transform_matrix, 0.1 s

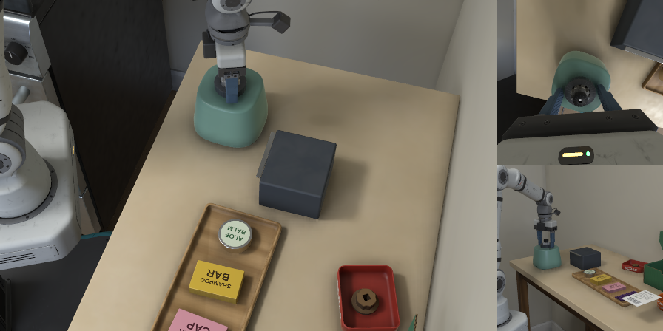R 494 13 115, 0 0 -100, -11 -99 0, 66. Camera 347 -834 1077, 12 56 -82, 98 -20 0
matrix: 0.994 -0.111 0.002 0.494 -0.111 -0.994 0.005 0.013 0.001 -0.005 -1.000 0.115; gripper: 0.066

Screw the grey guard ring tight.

matrix: 0.914 0.405 0.003 0.494 0.405 -0.914 0.005 0.013 0.005 -0.003 -1.000 0.116
